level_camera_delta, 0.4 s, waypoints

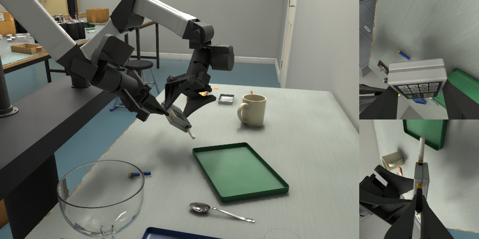R -48 303 792, 61 54 59, -63 77 -5, 8. L -13 337 866, -29 72 -63, 71 60 36, 65. Camera 448, 0 38 92, 100 0 0

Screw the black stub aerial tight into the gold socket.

R500501501565555533496 L501500501500500500490
